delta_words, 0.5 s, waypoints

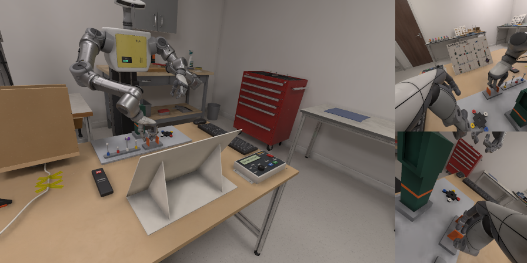R -222 489 926, 0 100 0, 77 0 64, 18, tips 16 33 134, 25 68 135, 7 68 135, -11 44 72. L -111 312 1154, -33 91 -24, -60 0 80, 22, tips 15 -24 122, 17 -78 123, 7 -47 80, -11 -44 71. Base. Camera 557, 4 42 91, 100 -10 0

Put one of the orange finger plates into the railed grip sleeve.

R right 0 tipaway 0 close 10t500505500i500494500m500494500r500500500 L right 0 close 1t500500500i500500500m500500500r500500500 B500500500
